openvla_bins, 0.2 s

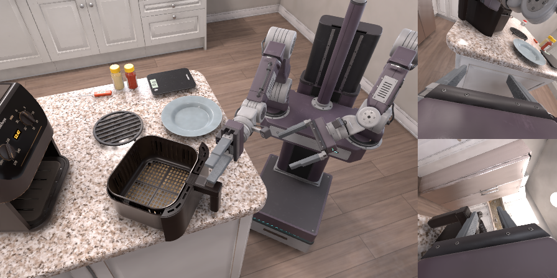R 7 82 795, -49 65 -58, -7 -70 -72, 53. L 264 37 1037, -87 39 31, -19 -83 53, 110. Camera 1721, 1 -69 -73

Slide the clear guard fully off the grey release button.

134 121 137 130 125 131 123 127 128 128 128 128 128 255
